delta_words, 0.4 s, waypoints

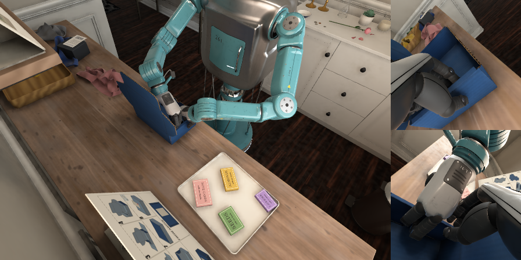R -64 673 544, 6 99 -9, 57 -10 -82, 9, tips 16 32 125, 21 56 126, 4 57 125. L -20 726 580, -3 100 2, 75 4 -66, 3, tips 17 -34 122, 25 -52 124, 6 -53 122. Base. Camera 1575, 2 80 60, 100 -3 0

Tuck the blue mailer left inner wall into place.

R right 1 down 6 cw 1 close 8t500505500i500499500m500498500 L right 2 down 5 tipaway 0 close 3t500479491i495517491m499510494
